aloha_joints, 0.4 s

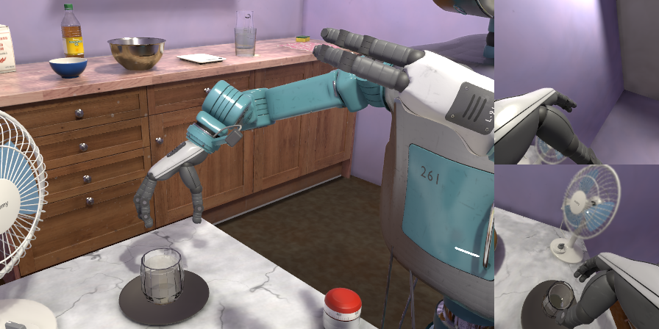R joints 64 55 -48 119 -137 86 -104, 555 -258 162, 9 21 -97, 93 -37 0, 69, tips 15 5 125, 21 88 125, 4 89 125. L joints 49 27 -4 129 74 -48 73, 473 98 484, -4 -100 9, -94 1 -34, 96, tips 15 12 123, 21 -106 124, 4 -106 125. Torso joints 223. Camera 828 447 561, -48 -80 -37, -86 51 1
[0.855, 0.465, -0.070, 2.251, 1.298, -0.839, 1.266, 1.00, 0.015, 0.012, 0.123, 0.021, -0.106, 0.124, 0.004, -0.106, 0.125, 1.121, 0.954, -0.842, 2.071, -2.387, 1.501, -1.813, 0.72, 0.015, 0.005, 0.125, 0.021, 0.088, 0.125, 0.004, 0.089, 0.125, 0.223]

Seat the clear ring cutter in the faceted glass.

[0.855, 0.465, -0.071, 2.251, 1.297, -0.839, 1.267, 1.00, 0.015, 0.012, 0.123, 0.021, -0.106, 0.124, 0.004, -0.106, 0.125, 0.976, 1.120, -0.688, 2.236, -2.291, 1.344, -1.699, 0.72, 0.015, 0.005, 0.125, 0.021, 0.089, 0.125, 0.004, 0.089, 0.125, 0.223]
